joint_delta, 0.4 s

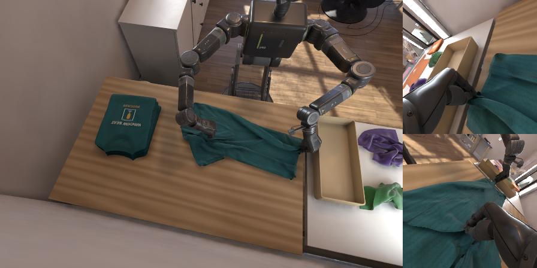R joints 91 39 -85 47 125 -89 -92, 584 -288 49, -1 4 -100, -14 99 4, 0, tips 13 43 124, 22 48 125, 6 52 127, -13 47 122, -28 49 109. L joints 104 30 -106 82 60 -81 98, 634 207 52, 0 0 -100, -77 -64 0, 0, tips 12 -48 123, 22 -47 125, 1 -51 127, -13 -47 122, -28 -49 110. Torso joints 209. Base. Camera 1051 -258 1070, -40 -6 -92, -13 99 -1

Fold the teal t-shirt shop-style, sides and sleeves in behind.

R515566516627489546562500t506536479i497480490m498487493r500500500l500500500 L517526506539503498477500t507469482i497519490m503512493l500500500 B500500500
